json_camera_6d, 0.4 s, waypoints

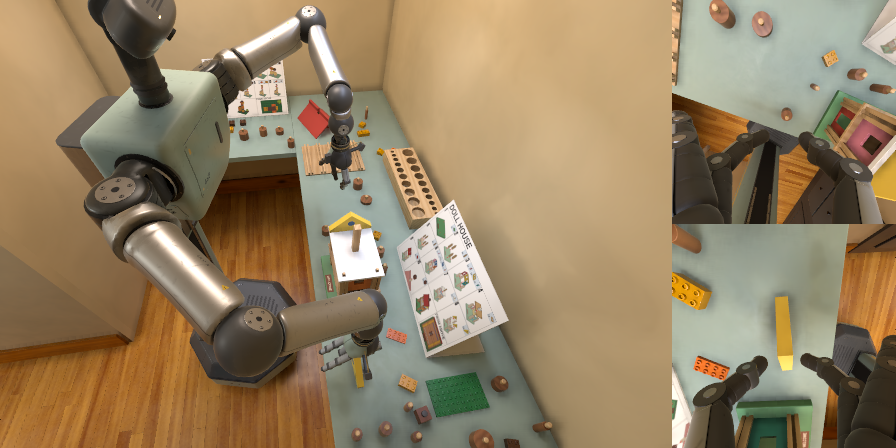R 63 373 915, -3 63 78, -98 14 -15, 37, tips 0 -28 145, 23 102 129, 0 27 147, -23 101 131. L 11 -153 1130, -2 63 77, 45 69 -56, 33, tips 0 26 145, 23 -101 131, 0 -24 147, -23 -102 129. Base. Camera 1035, 2 -63 -78
{"right": {"position": [0.063, 0.373, 0.915], "rotation": [0.197, 0.764, -0.615, -0.980, 0.135, -0.146], "gripper": 0.037, "thumb": [0.000, -0.028, 0.145], "index": [0.023, 0.102, 0.129], "middle": [0.000, 0.027, 0.147], "ring": [-0.023, 0.101, 0.131]}, "left": {"position": [0.011, -0.153, 1.130], "rotation": [0.890, -0.343, 0.300, 0.455, 0.694, -0.558], "gripper": 0.033, "thumb": [0.000, 0.026, 0.145], "index": [0.023, -0.101, 0.131], "middle": [0.000, -0.024, 0.147], "ring": [-0.023, -0.102, 0.129]}, "base": [0.000, 0.000, 0.000]}

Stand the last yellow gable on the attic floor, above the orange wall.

{"right": {"position": [0.061, 0.394, 0.938], "rotation": [0.205, 0.764, -0.612, -0.978, 0.145, -0.147], "gripper": 0.030, "thumb": [0.000, -0.026, 0.146], "index": [0.023, 0.103, 0.130], "middle": [0.000, 0.024, 0.147], "ring": [-0.023, 0.104, 0.128]}, "left": {"position": [0.012, -0.152, 1.131], "rotation": [0.890, -0.342, 0.300, 0.455, 0.694, -0.558], "gripper": 0.033, "thumb": [0.000, 0.026, 0.145], "index": [0.023, -0.103, 0.129], "middle": [0.000, -0.024, 0.146], "ring": [-0.023, -0.103, 0.129]}, "base": [0.000, 0.000, -0.001]}
